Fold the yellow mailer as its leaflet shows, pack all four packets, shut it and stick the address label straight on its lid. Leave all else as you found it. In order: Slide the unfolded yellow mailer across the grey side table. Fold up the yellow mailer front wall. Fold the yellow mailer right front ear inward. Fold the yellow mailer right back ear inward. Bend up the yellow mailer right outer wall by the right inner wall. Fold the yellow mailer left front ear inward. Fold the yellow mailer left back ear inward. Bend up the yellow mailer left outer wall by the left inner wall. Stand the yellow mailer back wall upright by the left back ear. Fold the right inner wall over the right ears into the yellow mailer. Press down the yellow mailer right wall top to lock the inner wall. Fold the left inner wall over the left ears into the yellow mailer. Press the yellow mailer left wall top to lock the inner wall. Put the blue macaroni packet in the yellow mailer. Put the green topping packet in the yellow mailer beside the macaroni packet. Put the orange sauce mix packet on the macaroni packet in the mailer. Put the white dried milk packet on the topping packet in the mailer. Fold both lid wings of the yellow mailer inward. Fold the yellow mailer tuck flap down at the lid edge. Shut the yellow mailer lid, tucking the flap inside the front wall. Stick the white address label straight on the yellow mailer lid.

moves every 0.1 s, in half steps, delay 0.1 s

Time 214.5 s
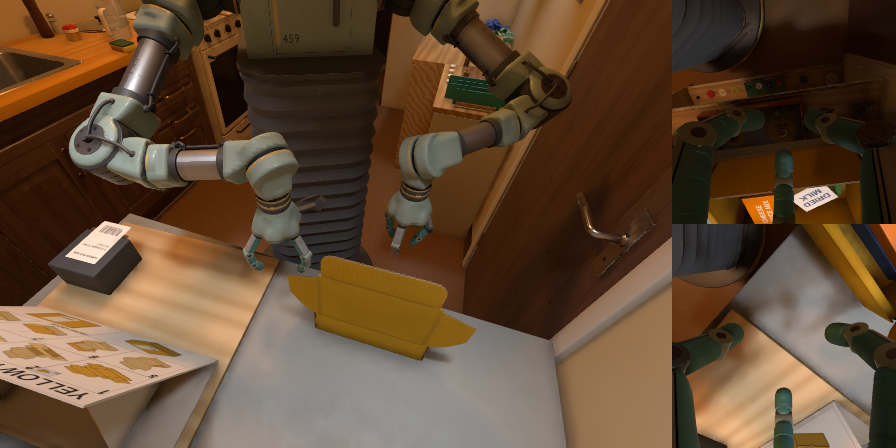C546 R476636353500600500497500400080t500452646i542524647m458524646e407582367 L543646375500600500600500504042t500529646i524486647m475485647e603572408

R499422503 L499420503500502500500t500501500i501499500
R499382503 L501380502498506501500
R499368503500496500500m501500500e499402451 L501360502501510502500t500501500i502499500m499499500
R499378503500482500500t500504500i495497500m505497500e503412460 L499350503501512502500t500501500
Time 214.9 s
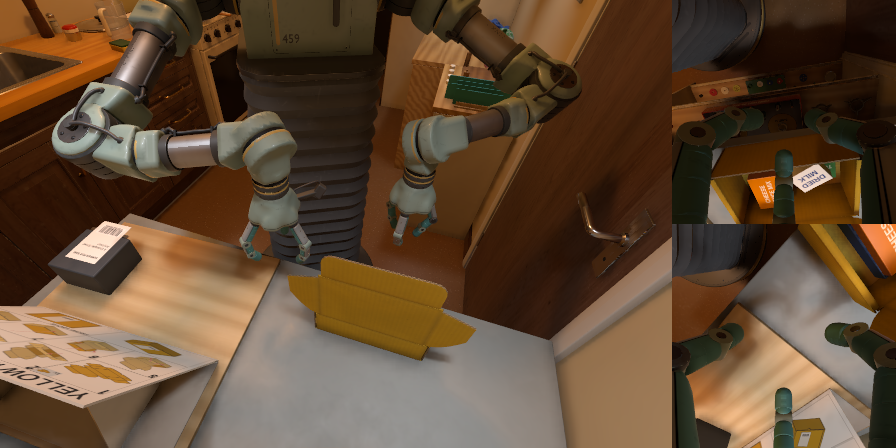C546 R476626353500600500497500400080t500452646i542524647m458524646e407576363 L543635375500600499600500503043t500529646i525485647m475485647e605568407

R499398503498468501500t500503500i497498500m503499500e505432470 L499346503501514502500t500501500
R499418498498456501500t500504500i495497500m505497500 L499342503501516502500t500501500m499500500
R502428495498450501500t500509499i489494498m511494498 L499344498501516502500t500501500i501500500m499499500
R505436487498448501500t500502500i497498500m503499500 L502348480501516502500t500501500
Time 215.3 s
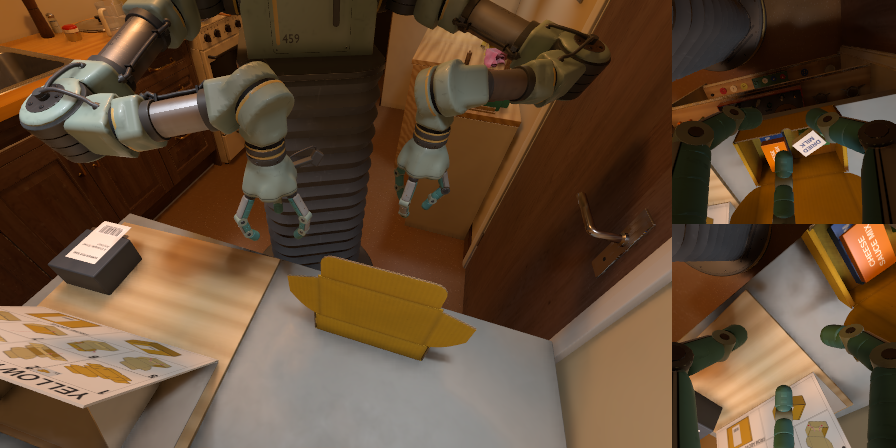C546 R476610353500600499512499401071t500456646i537522647m462521646e407563358 L544612375499600499600501496045t500531646i526485647m474485647e608555404

R511440478497446499500t500506499i493496499m507496499 L503360455501514502500t500502500i501499500m498499500
R514448466497446499500t500499501i503501501m497502501 L509388421501514502500i501499500
R518456458497446499500i501500501m499500501e527492491 L512418391501514502500i501499500
R519466451497446499500t500499501m498501501e532504493 L515450368501516502500
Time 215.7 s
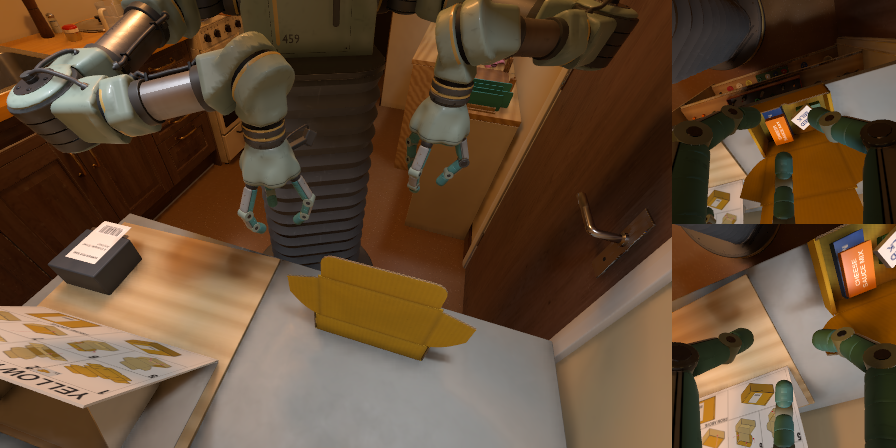C546 R478602350501600498539498408060t500461646i532519646m467519646e408558355 L544592367498600500599502488049t500532647i528484647m472484647e608541401

R522476448497448499500e533512495 L518474354499516503500t500501500i501499500m499499500
R523486445497448499500t500504499i495497499m505497499e538522497 L519488350499516503500
R523490445497448499500t500504500i497499500m503498500 L520494349499514503500t500502500i502499500m499499500
R522494443497446499500t500504499i495497499m504498499 L520496349499514503500
